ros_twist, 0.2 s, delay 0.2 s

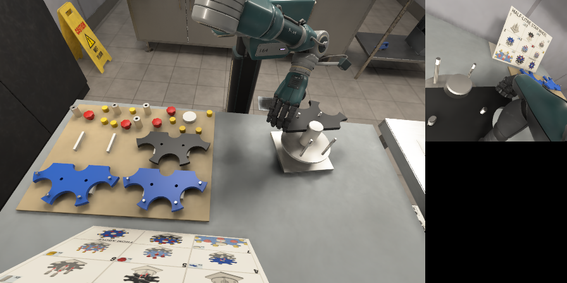R 410 -27 123, 16 0 -99, 75 -66 12, 96, tips 23 -25 117, 21 92 124, 3 86 127, -15 92 122, -29 111 97. Base. Camera 808 -357 611, -58 13 -81, 17 98 4

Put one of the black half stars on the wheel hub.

twist: {linear: {x: 0.004, y: 0.000, z: -0.079}, angular: {x: 0.00, y: -0.03, z: 0.01}}
gripper: {position: 0.084}
thumb: {thumb_x: 0.000, thumb_y: 0.000, thumb_z: 0.000}
index: {index_x: 0.000, index_y: 0.000, index_z: 0.000}
middle: {middle_x: 0.000, middle_y: 0.000, middle_z: 0.000}
ring: {ring_x: 0.000, ring_y: 0.000, ring_z: 0.000}
little: {little_x: 0.000, little_y: 0.000, little_z: 0.000}
cmd_vel: {linear: {x: 0.000, y: 0.000}, angular: {z: 0.00}}
